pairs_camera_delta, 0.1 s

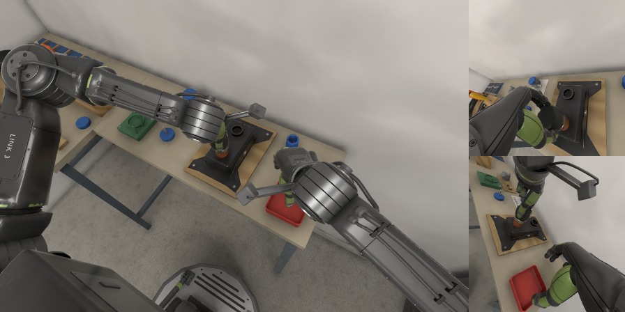R 112 59 547, 9 51 86, -8 -85 51, 76, tips 15 1 125, 24 93 126, 6 92 125, -10 40 66, -21 39 59. L -43 -49 649, 9 52 85, 20 83 -53, 44, tips 14 -17 124, 23 -76 125, 6 -75 125, -10 -43 56, -22 -42 51. Base. Camera 664, -8 -51 -85

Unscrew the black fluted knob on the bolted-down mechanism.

R: position x=+1 y=+0 z=+1 rotation rx=+0.0 ry=-0.1 rz=+0.0 grip=-1 thumb thumb_x=+0 thumb_y=+0 thumb_z=+0 index index_x=+0 index_y=+0 index_z=+0 middle middle_x=+0 middle_y=+0 middle_z=+0 ring ring_x=+0 ring_y=+0 ring_z=+0 little little_x=+0 little_y=+0 little_z=+0 | L: position x=+2 y=+0 z=+1 rotation rx=-2.1 ry=-15.0 rz=-24.2 grip=-15 thumb thumb_x=+5 thumb_y=-28 thumb_z=-7 index index_x=-1 index_y=+14 index_z=-2 middle middle_x=+0 middle_y=+13 middle_z=-3 ring ring_x=+0 ring_y=+0 ring_z=+0 little little_x=+1 little_y=+1 little_z=+1 | base forward=+0 left=+0 turn_left=+0.0
